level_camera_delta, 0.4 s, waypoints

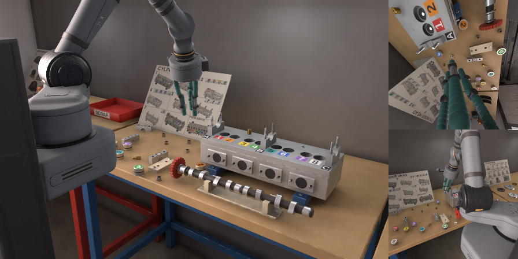R -15 340 1131, 7 94 32, -23 33 -91, 28. Base. Camera 1359, 0 34 94, 100 0 0

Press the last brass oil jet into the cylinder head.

R417571510473551513500 B500500500
